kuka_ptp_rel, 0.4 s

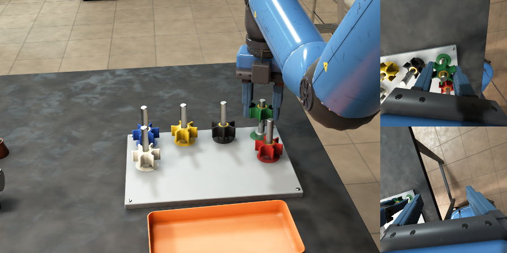R joints -20 22 100 0 -102 -144, 583 -37 171, 32 11 -94, -25 -95 -20, 94. L joints -2 31 70 0 -100 156, 615 192 70, 0 0 -100, -45 -89 0, 44. Torso joints 703. Camera -226 497 571, 84 -16 -52, -21 -98 -3

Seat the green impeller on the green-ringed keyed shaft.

L: PTP_REL {A1 0.00, A2 -0.08, A3 -1.44, A4 0.00, A5 1.52, A6 0.00}
L: GRIP(34.0)
